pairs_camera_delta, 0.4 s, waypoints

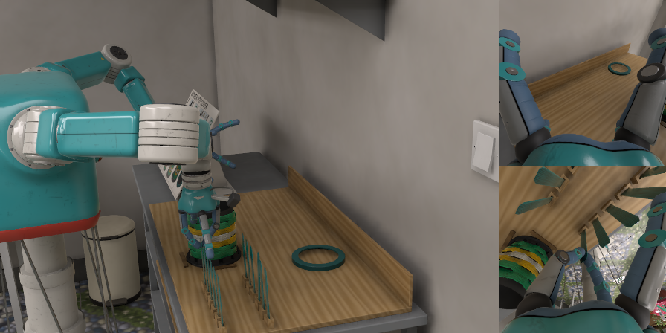R -100 158 1385, 5 95 29, -97 12 -22, 0, tips 0 -5 124, 96 0 108, 0 8 124, -96 0 108. L -61 -42 1814, 90 22 -38, -25 -46 -85, 126, tips 0 94 109, 92 0 111, 0 -94 110, -95 0 109. Base. Camera 1492, -4 -96 -29

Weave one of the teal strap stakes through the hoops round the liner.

R: position x=-1 y=-6 z=-2 thumb thumb_x=+0 thumb_y=+7 thumb_z=-5 index index_x=-5 index_y=+0 index_z=+4 middle middle_x=+0 middle_y=-10 middle_z=-6 ring ring_x=+5 ring_y=+0 ring_z=+4 | L: position x=+0 y=+0 z=+0 thumb thumb_x=+0 thumb_y=-1 thumb_z=+0 index index_x=+2 index_y=+0 index_z=-1 middle middle_x=+0 middle_y=+0 middle_z=+0 ring ring_x=+1 ring_y=+0 ring_z=+0 | base forward=+0 left=+0 turn_left=+0.0
